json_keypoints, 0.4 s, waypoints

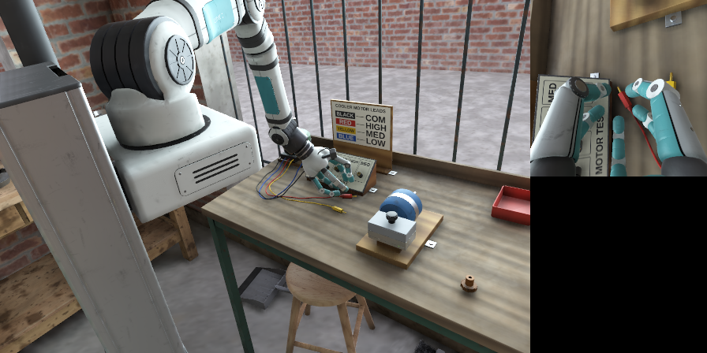R 596 186 53, 46 -45 -77, -51 57 -64, 44, tips 0 -31 147, 28 -9 147, 18 24 147, -17 24 147, -28 -9 146. Base. Camera -92 -560 663, 43 77 -48, 82 -56 -15
{"arm": {"points": [540.8, 239.7, 144.8, 612.3, 167.5, 73.4, 579.5, 204.0, 32.3], "thumb": [0.0, -30.7, 147.0], "index": [27.9, -9.0, 146.8], "middle": [17.6, 24.0, 146.8], "ring": [-17.3, 24.0, 146.7], "little": [-28.3, -9.1, 146.4]}, "base": [0.0, 0.0, 0.000]}

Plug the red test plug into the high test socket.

{"arm": {"points": [545.8, 236.7, 148.6, 618.2, 163.1, 78.7, 583.6, 201.6, 35.1], "thumb": [0.0, -31.5, 147.0], "index": [29.4, -9.5, 146.8], "middle": [18.5, 25.3, 146.9], "ring": [-18.2, 25.3, 146.7], "little": [-30.0, -9.6, 146.5]}, "base": [0.0, -0.1, 0.000]}
